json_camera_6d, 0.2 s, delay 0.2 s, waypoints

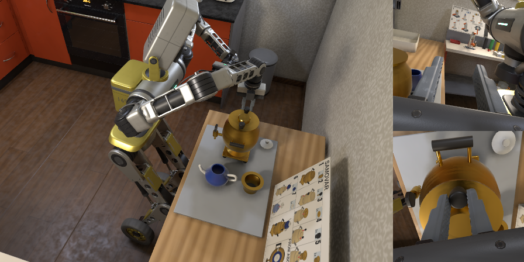R 217 -102 1415, -4 68 73, 98 15 -8, 23. L 96 -232 1494, -36 58 -73, -93 -30 22, 40. Base. Camera 1202, 5 -68 -73
{"right": {"position": [0.217, -0.102, 1.415], "rotation": [0.169, -0.713, 0.681, 0.985, 0.152, -0.085], "gripper": 0.023}, "left": {"position": [0.096, -0.232, 1.494], "rotation": [0.093, -0.759, -0.644, -0.928, -0.300, 0.220], "gripper": 0.040}, "base": [0.000, 0.000, 0.000]}

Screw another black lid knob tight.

{"right": {"position": [0.217, -0.101, 1.415], "rotation": [0.653, -0.533, 0.538, 0.757, 0.498, -0.424], "gripper": 0.033}, "left": {"position": [0.096, -0.231, 1.494], "rotation": [0.095, -0.761, -0.642, -0.930, -0.298, 0.215], "gripper": 0.040}, "base": [0.000, 0.000, 0.000]}
